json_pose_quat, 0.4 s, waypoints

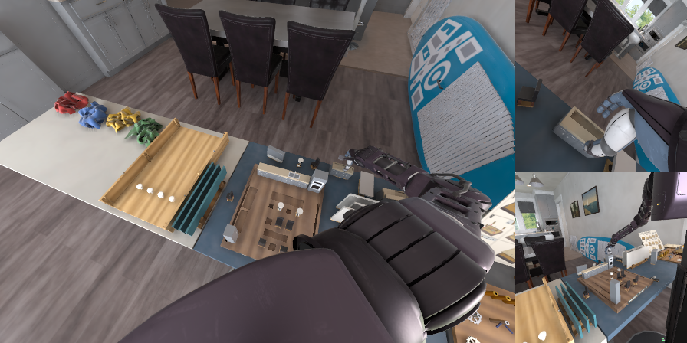R 349 -590 97, 0 0 -100, 70 -71 0, 49, tips 12 8 104, 20 70 105, 5 70 106, -8 33 55, -18 32 50. Base. Head -25 58. Camera 112 -33 748, 48 -22 -85, -42 -91 0
{"arm": {"position": [0.349, -0.590, 0.097], "rotation": [0.001, 0.925, 0.379, 0.000], "gripper": 0.049, "thumb": [0.012, 0.008, 0.104], "index": [0.020, 0.070, 0.105], "middle": [0.005, 0.070, 0.106], "ring": [-0.008, 0.033, 0.055], "little": [-0.018, 0.032, 0.050]}, "base": [0.000, 0.000, 0.000], "head": [-0.435, 1.012]}

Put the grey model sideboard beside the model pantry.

{"arm": {"position": [0.349, -0.589, 0.054], "middle": [0.005, 0.071, 0.106], "little": [-0.018, 0.033, 0.050]}, "head": [-0.432, 1.012]}
